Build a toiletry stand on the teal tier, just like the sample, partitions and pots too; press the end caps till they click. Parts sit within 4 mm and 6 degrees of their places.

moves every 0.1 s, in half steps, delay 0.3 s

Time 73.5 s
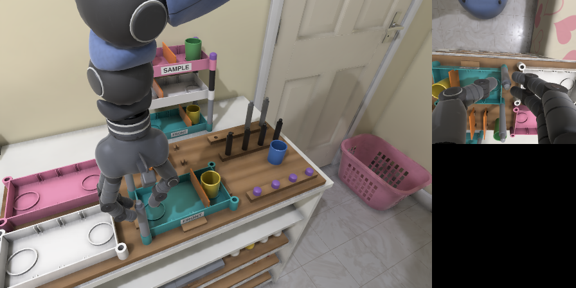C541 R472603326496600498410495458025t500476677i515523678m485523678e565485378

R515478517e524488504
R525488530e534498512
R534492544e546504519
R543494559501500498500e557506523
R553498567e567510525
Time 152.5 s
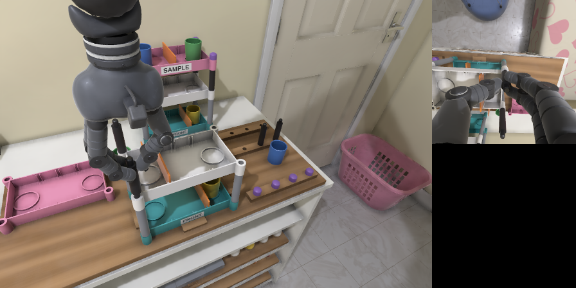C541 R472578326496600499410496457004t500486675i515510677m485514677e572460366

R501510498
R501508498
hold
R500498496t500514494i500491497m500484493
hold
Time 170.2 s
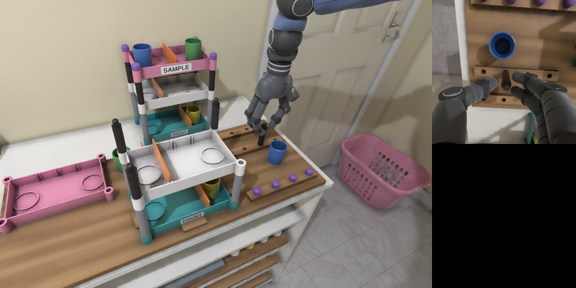C541 R548618409500600500410500457025t500476676i515523678m485524678e650498390

Rt500508501i500494500m500491500
Rt500510501m500489500
Rt500505500i500494500m500494500
Rt500504500i500494500m500495500
Rt500505498i500496499m500496499
Rt500512495i500492496m500491496
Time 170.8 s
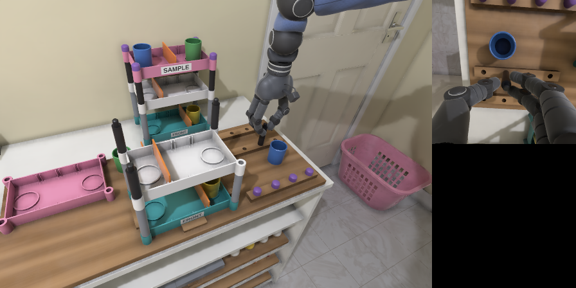C541 R548618409500600500410500457012t500483677i515519678m485516678e650499390

Rt500516493i500490495m500489495
Rt500512495i500492497m500491496
R499488497m500492497
R499470497
R498458495501500498500i500491497
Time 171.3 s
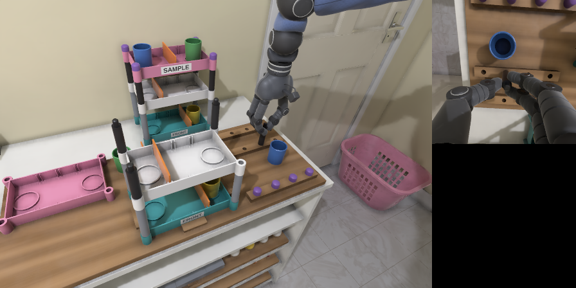C541 R548618409500600500410500457005t500486676i515515677m485513677e650499390

R497462490
R491464479
R488464467
R481460456e489480495
R477454445e485472494
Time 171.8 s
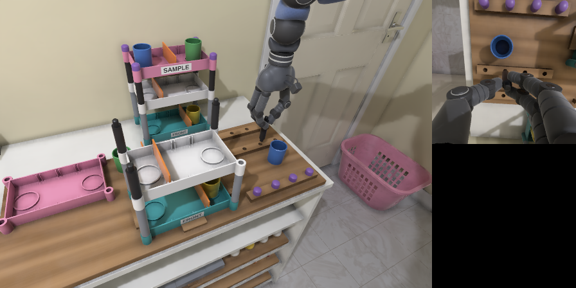C541 R548611409500600500410500457005t500487676i515515678m485513677e650496390

R473446435e483470493
R468444426e477470493
R467442422t500513495i500490496m500490497e473468491
R466440419e474464489
R465440421e472464489
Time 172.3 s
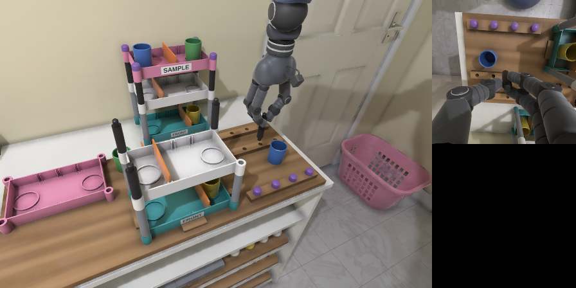C541 R542600396500600500410500457005t500487676i515515678m485513677e647489388

R465440421t500511495m500491496e470462488
R466442419t500509496i500493497m500493497e469442476
R466444419t500508497i500494498m500494498e468432467
R469446422t500507497m500495498e470446473
R470452430e475464481
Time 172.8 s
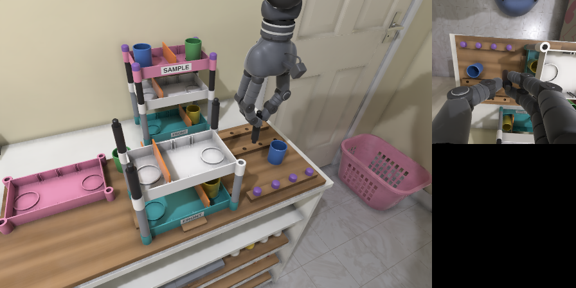C541 R533584375500600501410501457005t500487676i515515678m485513678e638478384

R475462440e477474486
R479472450t500506498e480482492
R483488463499500502500e484492498
R489506474m500495498
R495518485i500494498
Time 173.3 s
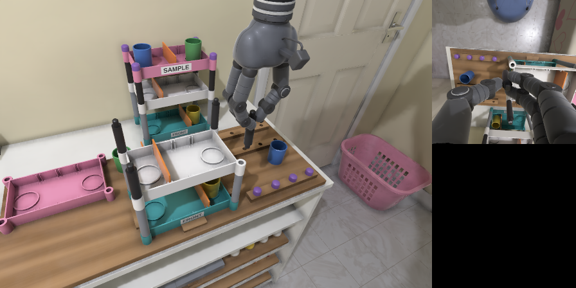C541 R524570354500600501410501457005t500487676i515516678m485513678e629463376

R499526493i500495498m500496498
R501522498
R501510498t500506497
hold
Ri500494498m500495498
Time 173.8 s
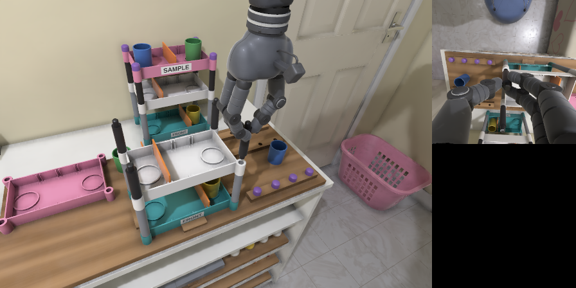C541 R522574350500600500410500457006t500486676i515516678m485513678e625463377

Rt500508497i500493498m500494498
R499498497498500499500t500511496i500491497m500492497
R498502499496500498500t500511495
R498504499m500491497
R499504497t500510496m500492497
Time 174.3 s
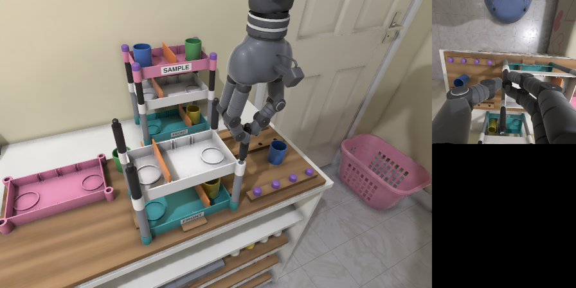C541 R522575350500600500410500457005t500487676i515516678m485513678e625464378

R502506496t500509496
R502508496
R499508497i500492497m500493497
R499508497
R502508496t500508497
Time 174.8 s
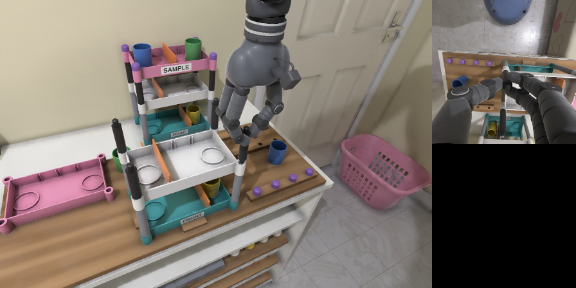C541 R522577350500600498410500457005t500487676i515516678m485513678e624465378

R502510496
hold
R499500497
hold
hold
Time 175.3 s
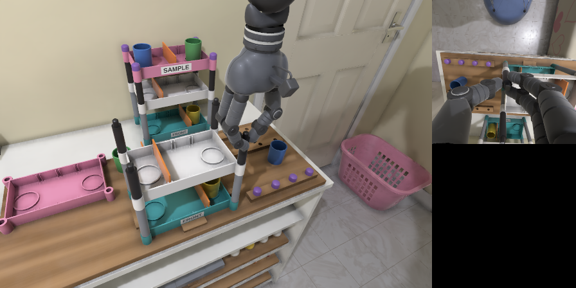C541 R522580350500600498410500457005t500487676i515516678m485513678e623467380

Rt500506497i500494498m500495498
Rt500502499i500498499m500498499
Rt500499500i500501500m500501500
Rt500498500i500502500m500502500
Rt500497500i500504500m500504500
Rt500496500i500505500m500505500
Rt500486500i500513500m500514500
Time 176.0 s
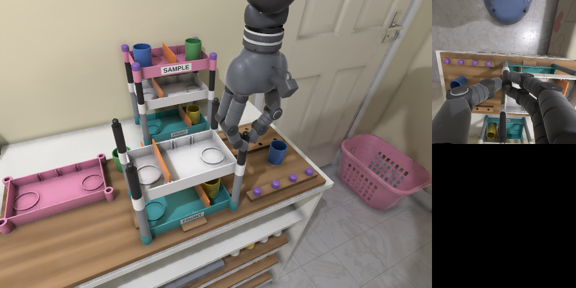C541 R522581350500600498410500457007t500485676i515516678m485513678e623467380

Rt500480500i500520500m500520500
Rt500475500i500525500m500525500
Rt500474500i500527500m500527500
Rt500473500i500527500m500528500
Rt500472500i500527500m500528500
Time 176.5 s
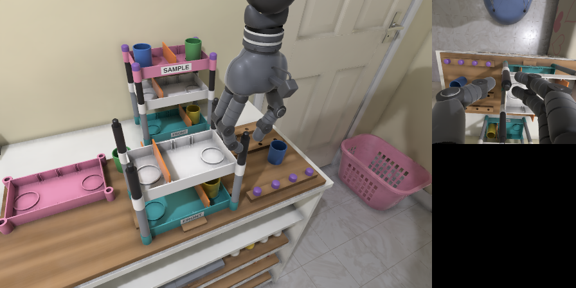C541 R522581350500600498410500457040t500468677i515533678m485530678e623467380

Rt500474500i500525500m500528500
Rt500481500i500519500m500520500
Rt500489500i500510500
Rt500494500
Rm500502500
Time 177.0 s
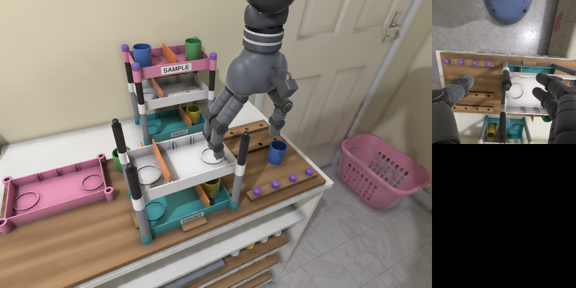C541 R522581350500600498410500457123t500427677i515573679m485572678e623467380

hold
hold
hold
hold
hold
hold
